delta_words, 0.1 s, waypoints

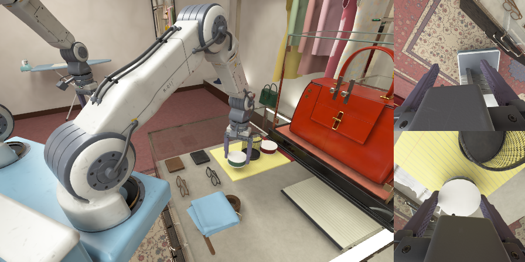R 137 494 615, 0 100 -1, 88 -1 -47, 75. L -421 336 714, 0 100 0, 92 0 -39, 80. Camera 1469, -2 51 86, 100 4 0

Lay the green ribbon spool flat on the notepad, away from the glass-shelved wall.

R left 9 down 8 away 40 tipaway 0 close 3 L right 0
